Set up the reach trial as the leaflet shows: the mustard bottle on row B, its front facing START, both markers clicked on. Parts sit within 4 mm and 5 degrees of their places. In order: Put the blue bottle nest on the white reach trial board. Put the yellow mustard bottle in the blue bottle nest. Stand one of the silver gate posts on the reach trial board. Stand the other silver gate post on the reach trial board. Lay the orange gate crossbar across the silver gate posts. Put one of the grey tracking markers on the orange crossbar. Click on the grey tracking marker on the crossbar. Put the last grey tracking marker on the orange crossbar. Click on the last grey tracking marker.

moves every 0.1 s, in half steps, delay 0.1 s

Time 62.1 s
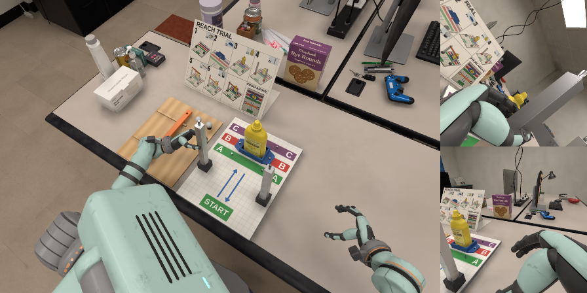C558 R568683305442572538555500584069t513499604i518579605m504580606e583675197 L475696378581478445443499418020t513479605i518446605m503446605e397707316

L492506496
L494506498500500496500
L498508498500500498500
L500508498
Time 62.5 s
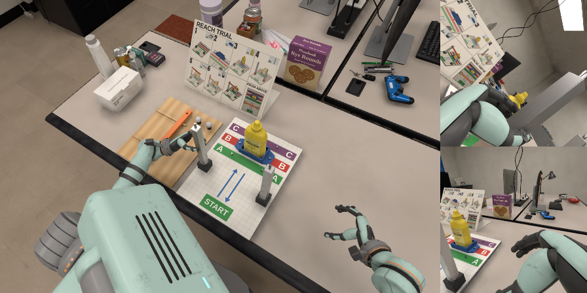C558 R568683305442572538555500584069t513499604i518579605m504580606e583675197 L474698377580476445444501417020t512479605i518447605m503447605e398708314

L498508498
L498506498
L498506500
L498506500
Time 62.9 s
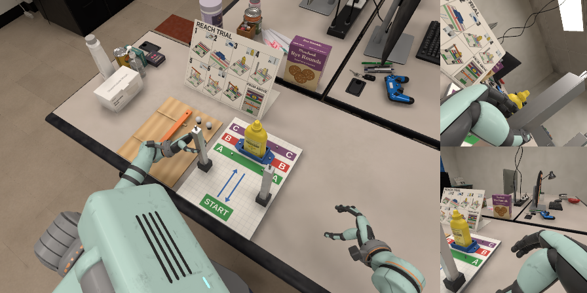C558 R568683305442572538555500584069t513499604i518579605m504580606e583675197 L474701377580476445443501418020t512479605i518447605m503447605e398708314

hold
L500500498
hold
hold
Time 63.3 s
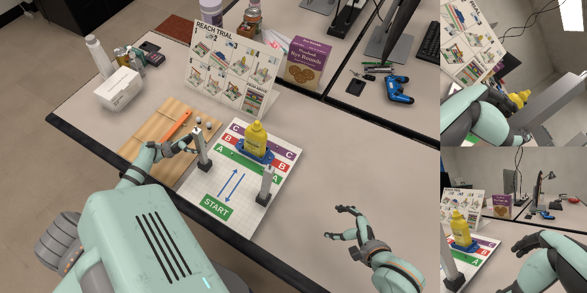C558 R568683305442572539555499584069t513499604i518579605m504580606e583675197 L474702377580476445443501418020t513479605i518447605m504447605e399708314

L498498500
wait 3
Lt501483496i499508498m500508497
Lt501492498i500504499m500504498
Lt500501500i501500500m501500500
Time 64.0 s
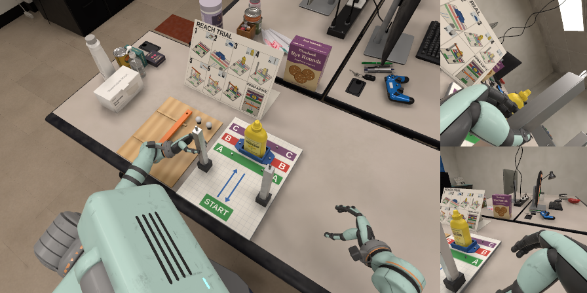C558 R568683305442572539555499584069t513499604i518579605m504580606e583675197 L474702377580476445443501418020t513479605i518446605m503446605e399708314

Li500499500m500499500
Lt500501500i500498500m500498500
Lt500501500i500498500m500498500
Lt500503500i500497500m500497500
Lt500507500i500492500m500491500
Lt500505500i499492500
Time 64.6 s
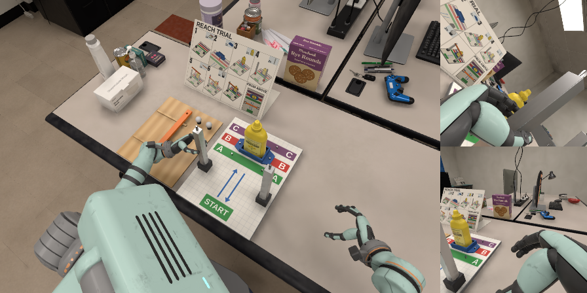C558 R568683305442572538555500584069t513499604i518579605m504580606e583675197 L474702377580476445443501418027t513483605i519443605m504442605e399708314

hold
hold
hold
hold
L490496505
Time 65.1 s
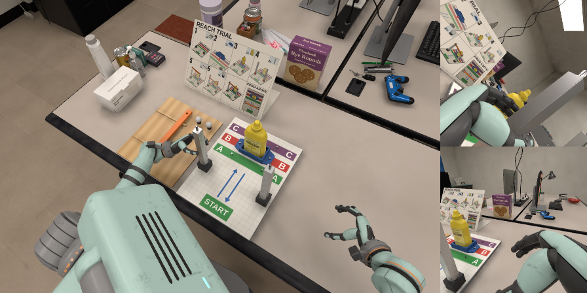C558 R568683305442572538555500584069t513499604i518579605m504580606e583675197 L474702377580476445443501418039t513487605i518435605m504435605e399708314

L473498514
L460492524500498504500
L454478529499494508500
L458474525497488516500
